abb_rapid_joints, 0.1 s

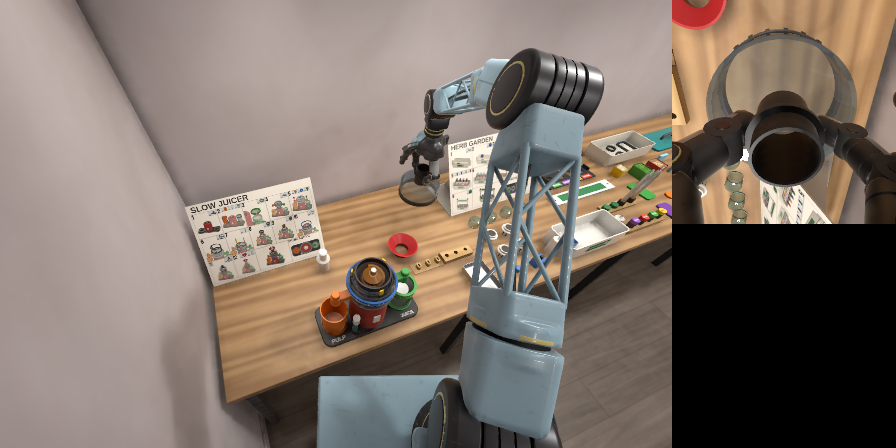R joints 17 52 15 74 -16 53 -17, 879 -116 248, 4 -1 -100, 95 32 3, 42, tips 0 -34 175, 30 95 176, 0 32 178, -30 105 172. Torso joints 596. Base. Camera 17 202 984, 65 0 -76, -1 -100 0
MoveAbsJ [16.7,52.0,15.3,74.3,-15.7,53.5,-16.6], vmax, fine, tool0;
g_MoveTo 42.0;
Set_thumb [0.0,-33.6,175.5];
Set_index [30.3,94.9,176.4];
Set_middle [0.0,31.7,177.9];
Set_ring [-30.3,104.7,172.3];
Set_torso [596.3];
Set_base [0.0,0.0,0.0];

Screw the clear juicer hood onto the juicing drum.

MoveAbsJ [18.8,47.7,19.0,80.6,-17.8,53.5,-27.7], vmax, fine, tool0;
g_MoveTo 27.4;
Set_thumb [0.0,-1.6,163.2];
Set_index [30.3,94.9,176.5];
Set_middle [0.0,-17.3,154.0];
Set_ring [-30.3,104.4,172.5];
Set_base [0.1,0.0,0.0];
